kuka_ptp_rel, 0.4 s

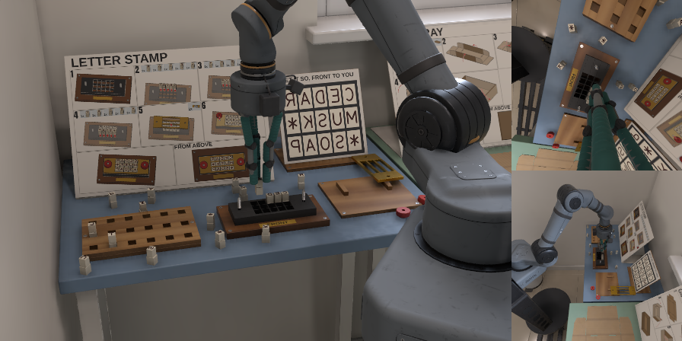R joints 58 -41 31 103 -14 53 -138, 500 -238 89, 1 1 -100, 96 29 1, 13. Torso joints 697. Base. Camera -56 813 658, 43 -80 -43, -89 -46 -2

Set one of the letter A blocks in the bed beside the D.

PTP_REL {A1 0.59, A2 -0.27, A3 0.90, A4 1.04, A5 1.02, A6 -2.21, A7 -0.96}
GRIP(0.0)
